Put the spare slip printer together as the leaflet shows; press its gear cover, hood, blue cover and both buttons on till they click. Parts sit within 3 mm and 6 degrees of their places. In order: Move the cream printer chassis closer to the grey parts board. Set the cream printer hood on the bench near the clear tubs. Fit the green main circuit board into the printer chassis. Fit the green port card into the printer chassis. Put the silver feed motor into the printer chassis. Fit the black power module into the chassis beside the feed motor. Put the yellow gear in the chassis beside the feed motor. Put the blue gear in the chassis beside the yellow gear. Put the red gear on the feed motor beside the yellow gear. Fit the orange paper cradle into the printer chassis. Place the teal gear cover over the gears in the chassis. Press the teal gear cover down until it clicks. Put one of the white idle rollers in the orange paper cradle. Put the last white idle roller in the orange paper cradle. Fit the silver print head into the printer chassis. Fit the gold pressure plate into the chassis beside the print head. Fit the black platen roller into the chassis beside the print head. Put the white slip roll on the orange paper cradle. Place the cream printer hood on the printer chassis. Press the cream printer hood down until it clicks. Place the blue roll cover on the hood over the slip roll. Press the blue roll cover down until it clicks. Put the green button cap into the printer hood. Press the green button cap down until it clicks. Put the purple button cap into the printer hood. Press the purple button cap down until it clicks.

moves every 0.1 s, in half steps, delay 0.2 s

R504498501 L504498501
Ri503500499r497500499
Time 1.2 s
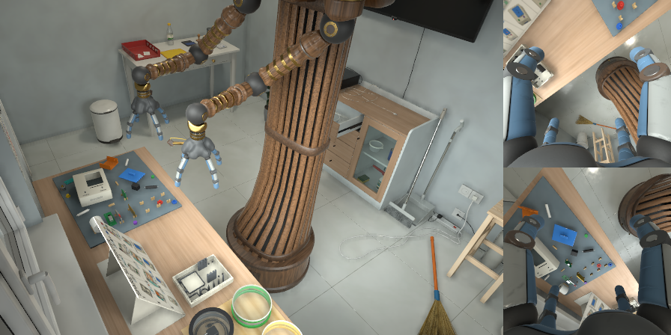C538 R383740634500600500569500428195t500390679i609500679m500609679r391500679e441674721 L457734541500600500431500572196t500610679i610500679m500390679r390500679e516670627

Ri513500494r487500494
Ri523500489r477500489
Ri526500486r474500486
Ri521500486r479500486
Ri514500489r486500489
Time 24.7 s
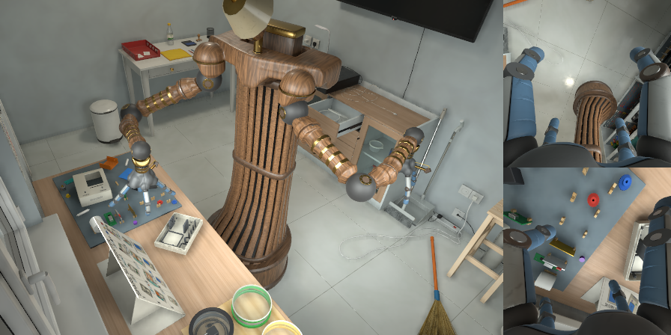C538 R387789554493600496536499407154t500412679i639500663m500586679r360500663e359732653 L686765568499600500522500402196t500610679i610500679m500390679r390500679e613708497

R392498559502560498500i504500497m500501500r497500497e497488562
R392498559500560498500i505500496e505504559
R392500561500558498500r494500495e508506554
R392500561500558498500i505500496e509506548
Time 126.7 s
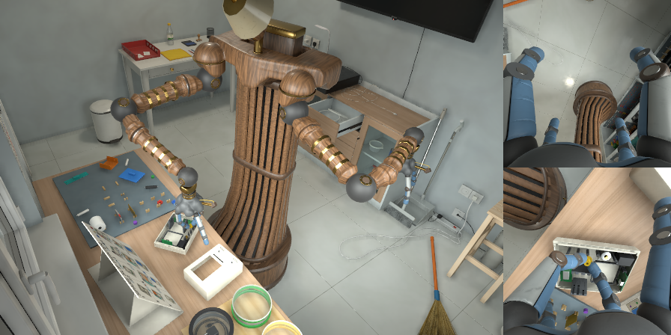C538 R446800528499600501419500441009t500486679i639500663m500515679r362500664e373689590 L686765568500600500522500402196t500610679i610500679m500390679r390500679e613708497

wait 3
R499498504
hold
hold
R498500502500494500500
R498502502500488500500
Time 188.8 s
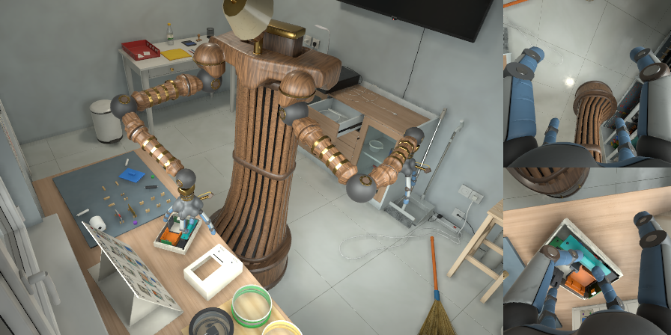C538 R445801526500600501472500404031t500476678i616500677m500527678r383500676e374685588 L686765568500600500522500402196t500610679i610500679m500390679r390500679e613709497

R500490502t500500499
R499480504
R499474504t500498500i509500496r491500496
R500474502t500496501i517500491m500501501r484500491
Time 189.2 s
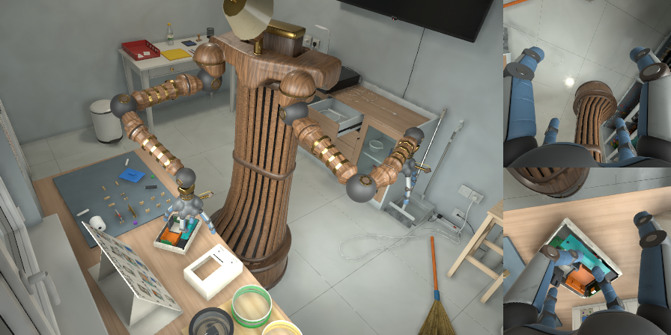C538 R445799526500600500472500404030t500477677i616500677m500526677r384500677e374684588 L686765568500600500522500402196t500610679i610500679m500390679r390500679e613709497

R500482502t500496502i517500490r483500490e500488500
Ri514500491m500502502r484500489e505492495
Rt500498501i512500491r488500492
Ri510500492r491500494
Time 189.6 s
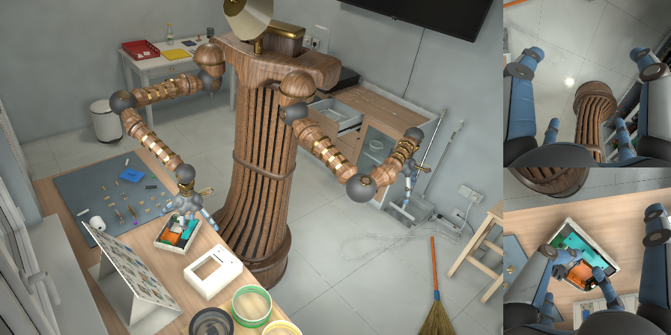C538 R445795526500600500472500404035t500473678i632500669m500528678r368500668e373681589 L686765568500600500522500402196t500610679i610500679m500390679r390500679e613709497

Rr493500495
Ri505500496r496500496
Rt500496502i502500498m500504501r499500499
Rt500477507i493500505m500523506r508500507
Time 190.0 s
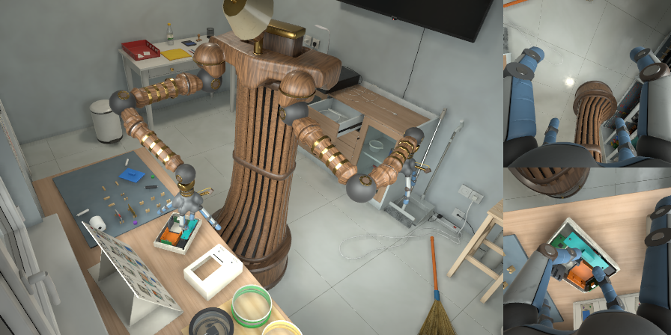C538 R445795526500600501472501404038t500471679i642500661m500529679r356500659e374681589 L686765568500600500522500402196t500610679i610500679m500390679r390500679e613709497

Rt500448507i480500513m500552506r521500514
Rt500436501i472500516m500569500r531500518
Rt500447494i475500513m500558494r527500514
Rt500467492
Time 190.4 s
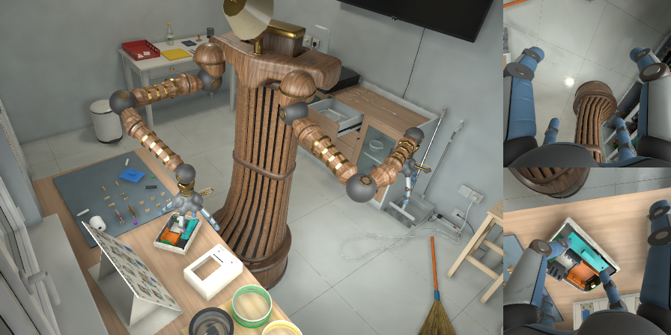C538 R445795526500600501472501404110t500433687i630500669m500563686r369500669e374681589 L686765568500600500522500402196t500610679i610500679m500390679r390500679e613709497

Ri493500502m500514495r506500502
hold
Rr501500500
Rt500505500i498500500m500499500r502500500
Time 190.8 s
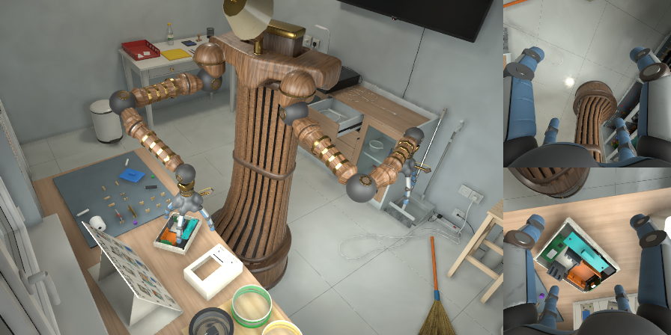C538 R445795526500600501472501404195t500390679i610500679m500609679r390500679e374681589 L686765568500600500522500402196t500610679i610500679m500390679r390500679e613709497

R495496503t500514500i493500500m500493500r507500500
R489492504i488500500m500488500r512500500
R477492507500498500500t500509500i488500500m500489500r512500500
R466494509t500506500i488500500m500489500r511500500
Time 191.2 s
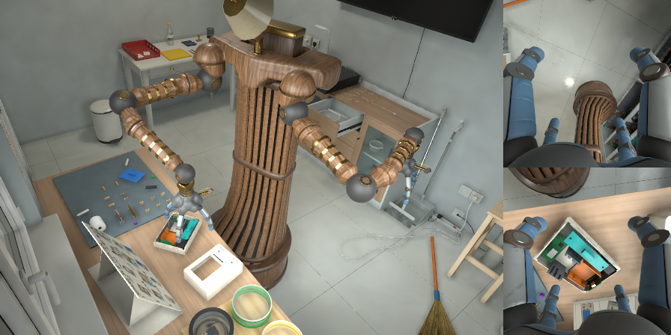C538 R445794526500600501472500404186t500399679i604500679m500604679r395500679e373681589 L686765568500600500522500402196t500610679i610500679m500390679r390500679e613709497

R454494511500496500500t500505500i488500500m500489500r511500500
R443494514t500505500i488500500m500489500r511500500e475488533
R435496517500496500500t500506500i488500500m500489500r511500500e472488538
R431498516500494500500t500507500i488500500m500489500r511500500e469494544
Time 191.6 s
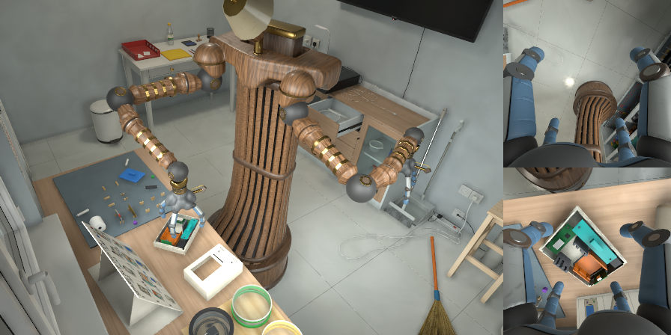C538 R436793528500600501474501403162t500408679i588500679m500590679r410500679e369680594 L686765568499600500522500402196t500610679i610500679m500390679r390500679e613709497

R429500516t500508500i488500500m500489500r512500500e474496541
R429500516500496500500t500508500i488500500m500489500r512500500e476492541
R429498518500494500500t500509500i488500500m500489500r512500500e476494543
R429498518500496500500t500509500i488500500m500488500r512500500e475496545
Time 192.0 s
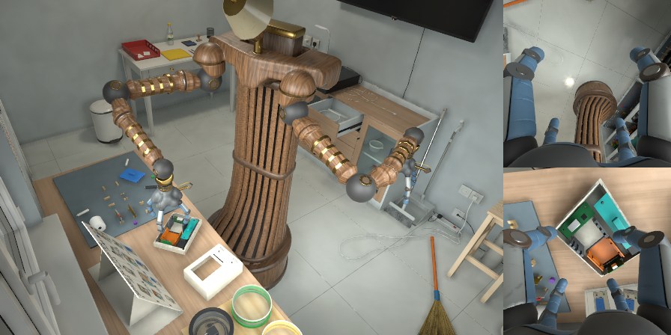C538 R421793531500600501477501403140t500416679i574500679m500576679r424500679e363677604 L686765568500600500522500402196t500610679i610500679m500390679r390500679e613709497

R429500516500496500500t500509500i488500500m500488500r512500500e480494540
R429502518500496500500t500509500i488500500m500488500r512500500
R429498516500494502500t500511500i488500500m500488500r512500500
R429498516500494502500t500512500i488500500m500487500r512500500
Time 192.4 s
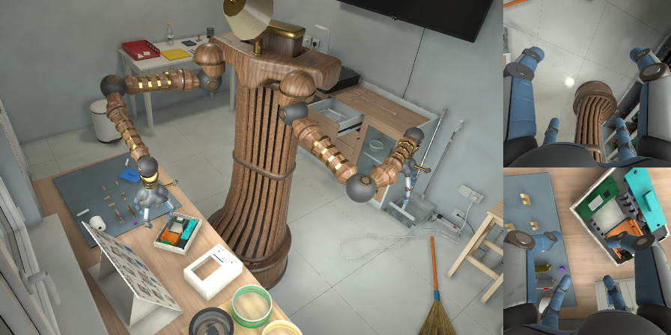C538 R405793535501600501481501402115t500428679i559500679m500562679r439500679e357676614 L686765568499600500522500402196t500610679i610500679m500390679r390500679e613709497

R429498518500496500500t500512500i488500500m500487500r513500500e487494532
R429498518500496500500t500512500i488500500m500487500r513500500
R429498516498496500500t500513500i488500500m500487500r513500500
R429500516500496500500t500513500i487500500m500487500r513500500
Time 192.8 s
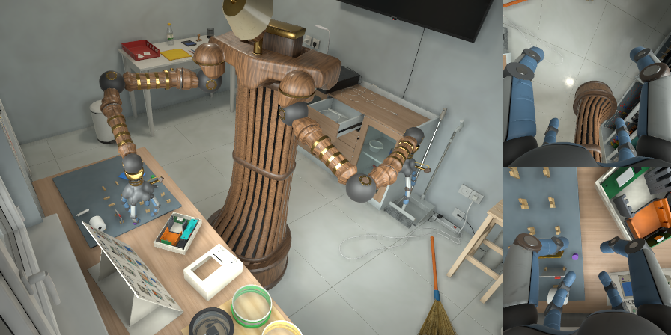C538 R389793538501600501485501401085t500443679i545500679m500547679r453500679e354675623 L686765568499600500522500402196t500610679i610500679m500390679r390500679e613709497

R427500516500496502500t500513500i487500500m500487500r513500500e492498525
R429500516500494502500t500513500i489500500m500487500r512500500e492500527
R429498518t500513499i494500499m500493499r507500499e492506529
R431500518500496500500t500513499i496500499m500495499r505500499e495502521
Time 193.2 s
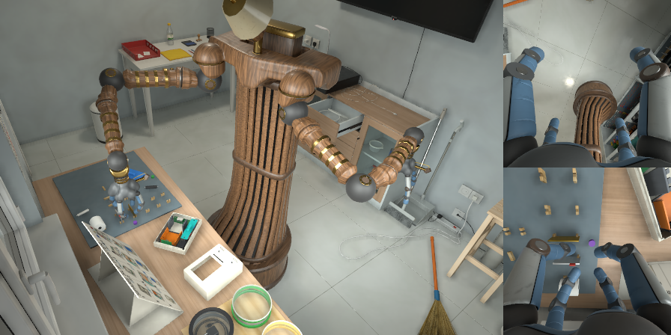C538 R372793541500600500489500401053t500459679i530500679m500532680r469500680e351675631 L686765568500600500522500402196t500610679i610500679m500390679r390500679e613709497

R429500518500494500500t500502499i495500498m500495498r505500498
R429500516498494502500t500500501i499500500m500499500r501500500
R429502516498496502500t500504500m500499500
R429504516500496500500t500503499i498500499m500497499r502500499e496512512
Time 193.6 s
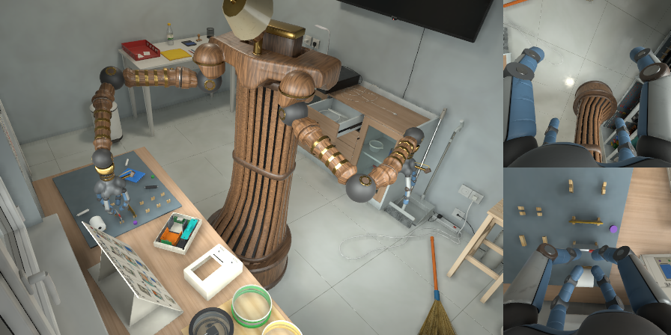C538 R357793545501600500493500400035t500470678i524500678m500524678r476500678e349676637 L686765568500600500522500402196t500610679i610500679m500390679r390500679e613709497

R429504518500496500500t500501499i501500500m500500501r500500501e499510508
R429506518500496502500t500501500i499500500m500499500r501500500e498510512
R431506518500494502500t500504499i496500498m500496498r504500498e497518506
R429504516500494502500t500506498i492500497m500492496r508500496e499516506
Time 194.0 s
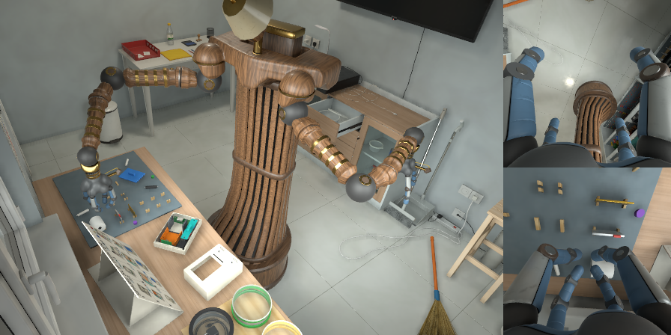C538 R341794548501600500497500400031t500472678i524500678m500524679r476500679e348678642 L686766568499600500522500402196t500610679i610500679m500390679r390500679e613709497

R431516518500496500500t500501501i502500501m500502501r498500501e500522500
R431518516500496500500t500499500i501500500m500501500r499500500
R435516513500496502500t500498501i505500502m500506502r495500502
R447524515500496502500t500499501m500503501r497500501
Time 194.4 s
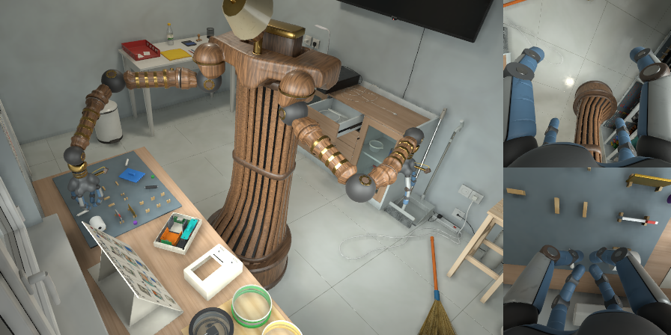C538 R325797552501600500501500400025t500476678i521500677m500521677r479500677e348683644 L686765568500600500522500402196t500610679i610500679m500390679r390500679e613709498

R462528511t500500501
R477530507
R489524504
R497518504
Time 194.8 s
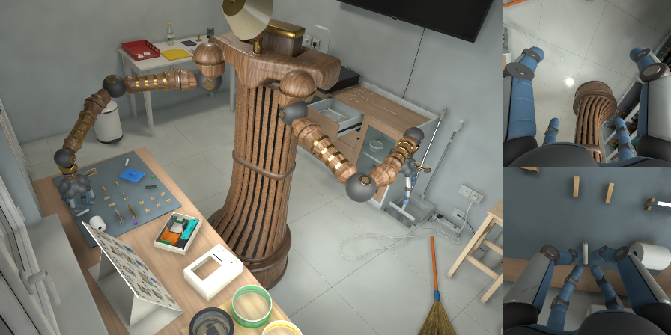C538 R314802554501600500503500400029t500475679i524500678m500524678r476500678e348689643 L686765568500600500522500402196t500610679i610500679m500390679r390500679e613709498

R502510502e501506490
Re501498492
hold
hold
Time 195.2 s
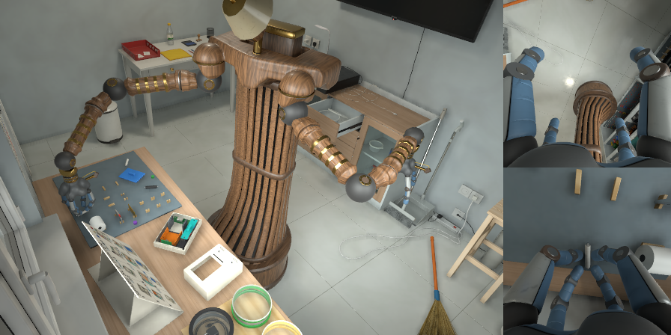C538 R313806554500600500503500400029t500475679i524500678m500524679r476500678e349692642 L686765568500600500522500402196t500610679i610500679m500390679r390500679e613709497

R500514502498498500500
R502528502
R502528502
R500518502
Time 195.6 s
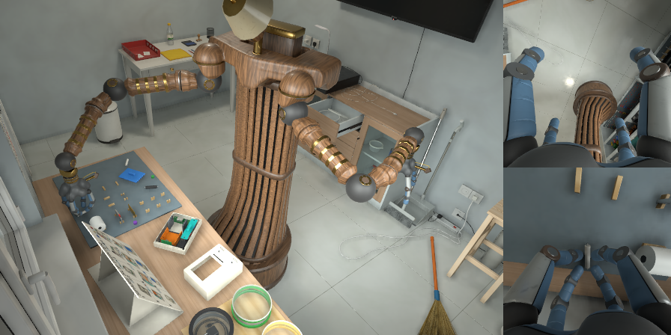C538 R313808554500600500504500400029t500475679i524500678m500524679r476500678e349692642 L686765568500600500522500402196t500610679i610500679m500390679r390500679e613709497

R500510502
hold
hold
Rt500502501i498500501m500498501r502500501
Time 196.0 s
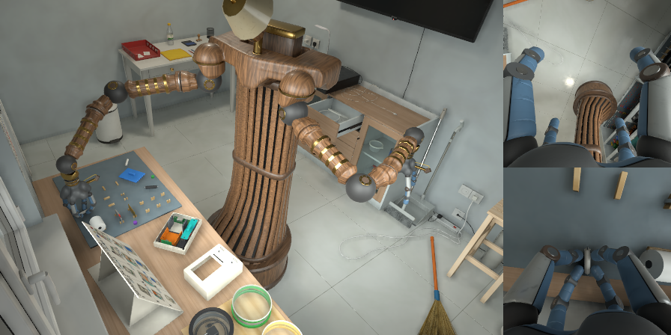C538 R313811554500600500504500400029t500476678i524500678m500524678r476500678e349696641 L686765568499600500522500402196t500610679i610500679m500390679r390500679e613709497

Rt500504500i496500500m500496500r504500500
Rt500505500m500495500r505500500
Rt500506500i495500500m500494500r506500500
Rt500505500i496500500m500495500r505500500
Rt500505500i495500500m500494500r505500500
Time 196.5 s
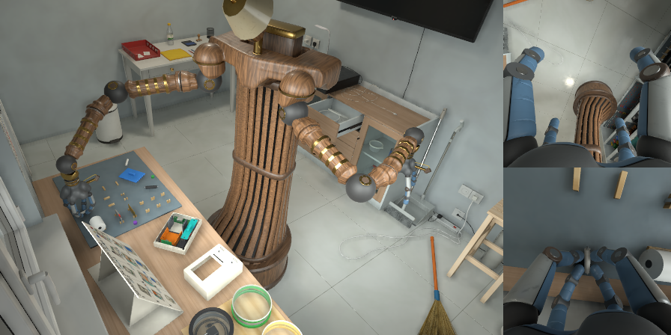C538 R313811554500600500504500400023t500479679i521500679m500522679r479500679e349696641 L686765568500600500522500402196t500610679i610500679m500390679r390500679e613709497

Rt500502498i497500498m500496498r503500498
Rt500505496i493500495m500492495r507500495
Ri493499495m500492494r508501495
Ri494499497m500493496r507501496
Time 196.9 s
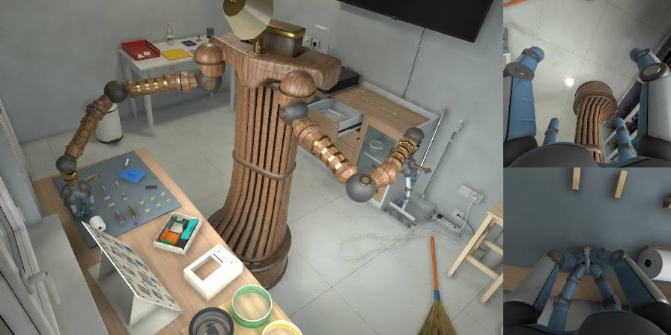C538 R313811553500600499504499400017t500482679i518501679m500519680r482500679e349696641 L686765568499600500522500402196t500610679i610500679m500390679r390500679e613709497

R501502504i495498498m498494497r505502498
R501496504m498495498
R499488504
Ri495497498
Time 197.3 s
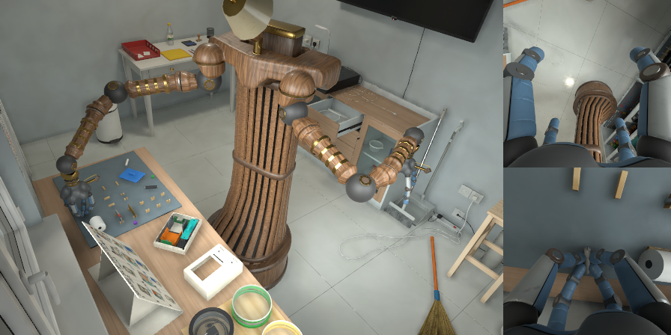C538 R313811554500600500504500400014t500483678i517501678m501517678r484499678e349696641 L686765568500600500522500402196t500610679i610500679m500390679r390500679e613709497

Ri496499498m499496498r504501498
hold
hold
R503490507
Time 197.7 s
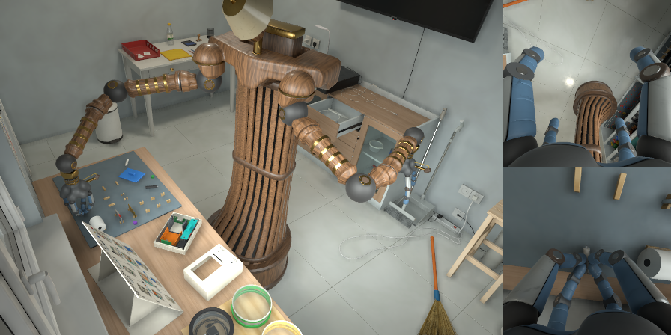C538 R313810554500600500504500400010t500485677i515501677m502515677r485499677e349695642 L686765568500600500522500402196t500610679i610500679m500390679r390500679e613709497

R506484515e497480508
R511484534500502500500
R518490553502502498500
R521498564502502498500
